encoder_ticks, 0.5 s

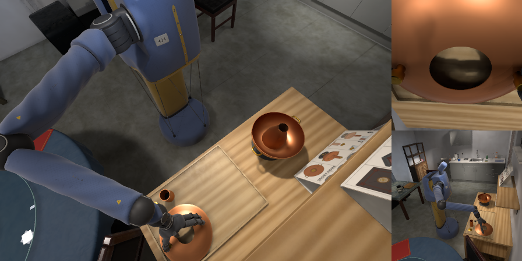R joints 103 60 -122 96 -49 -10 35, 869 -507 49, 41 1 -91, 1 100 1, 152, tips 0 -96 173, 15 96 175, -15 98 173. Torso joints 700. Base. Camera 869 -348 978, -37 20 -91, 61 79 -8
3222,2730,657,3143,1494,1938,2442,152,0,-96,173,15,96,175,-15,98,173,700,0,0,2048

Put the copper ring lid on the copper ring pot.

3244,2746,667,3169,1464,1933,2448,152,0,-78,180,15,81,180,-15,80,180,700,0,0,2048
